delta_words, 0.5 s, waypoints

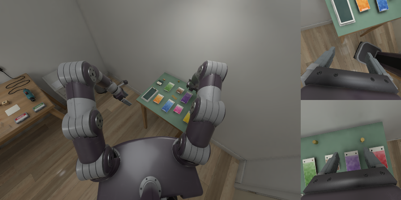R 371 676 579, 31 87 38, 79 -1 -62, 75. L -177 648 448, 43 90 8, 38 -10 -92, 94. Base. Camera 760, 0 83 56, 100 0 0

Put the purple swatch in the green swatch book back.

R right 1 down 57 away 8 tipaway 0 L right 0 tipaway 0 B500500500
